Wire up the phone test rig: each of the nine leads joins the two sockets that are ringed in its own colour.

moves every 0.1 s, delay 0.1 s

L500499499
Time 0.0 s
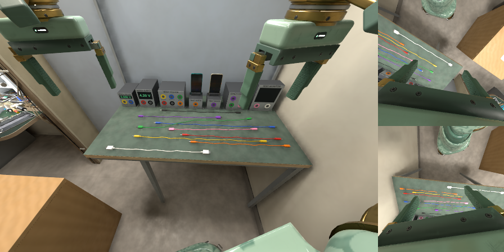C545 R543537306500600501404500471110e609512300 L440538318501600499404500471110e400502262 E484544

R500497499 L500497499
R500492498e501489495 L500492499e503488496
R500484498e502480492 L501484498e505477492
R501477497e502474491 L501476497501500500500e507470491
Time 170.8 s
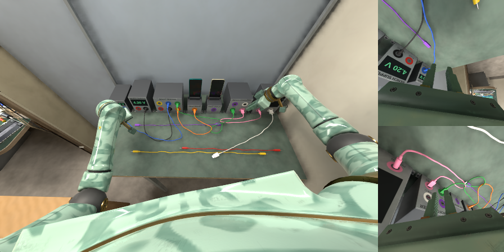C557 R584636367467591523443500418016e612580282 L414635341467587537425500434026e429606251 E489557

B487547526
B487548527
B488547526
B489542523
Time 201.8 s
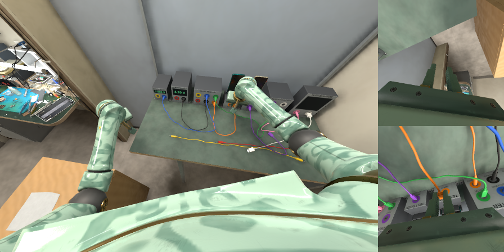C557 R567642378510592539403501524012e593589291 L414635341467587538425500434026e430606251 E489557

R501532510501496500500
R502524509
R502511507
R501503504500500500500
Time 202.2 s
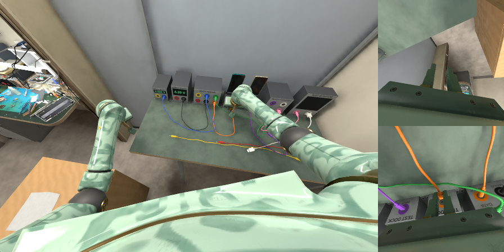C557 R567654383507591540401500516012e587589294 L414635341467587538425500434026e430606251 E489557

hold
hold
hold
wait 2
R500499499504500500500
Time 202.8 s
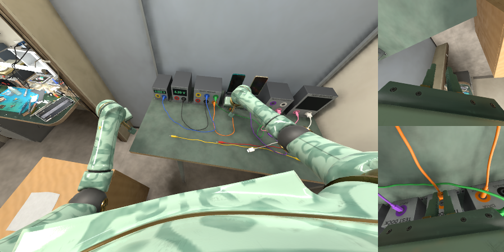C557 R567655384507591540401500516012e586589295 L414635341467587538425500434026e430606251 E489557

R500499500508500499500
R501498500513499498500
R502498501515499498500e515506485
R501498501512499499500
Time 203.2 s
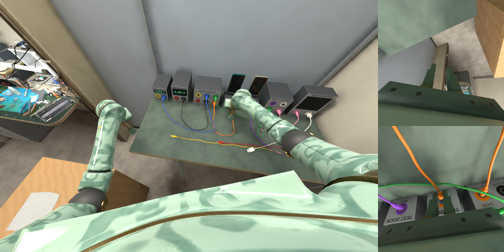C557 R567655384508585552401500515012e589591292 L414635341467587538425500434026e430606251 E489557

R501499503508499499500
R501499505504500500500
R501500505
R501499505
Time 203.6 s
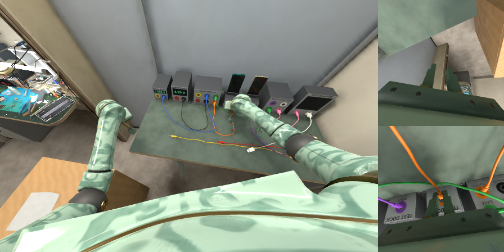C557 R568654386509579560401499515012e592592289 L414635341467587538425500434026e430606251 E489557

R501499504
hold
R500498502
hold
hold
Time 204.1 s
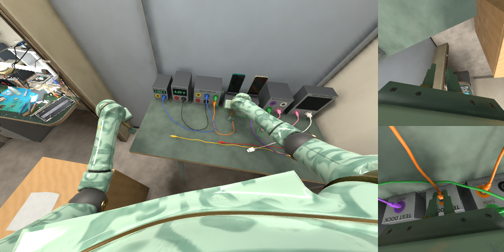C557 R568654387509580560401499515012e591591290 L414635341467587538425500434026e430606251 E489557

R501499505
R502500508
R501500507
R501500506
hold
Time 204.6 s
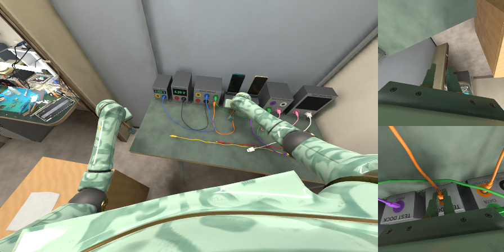C557 R568655389509580560401499515012e590591292 L414635341467587538425500434026e430606252 E489557

hold
R501500507
R502500509
hold
hold
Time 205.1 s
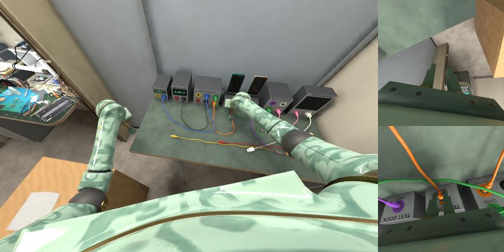C557 R568655389509580559401500515012e590591293 L414634341467587538425500434026e430606252 E489557

hold
hold
R501499503
R500499498
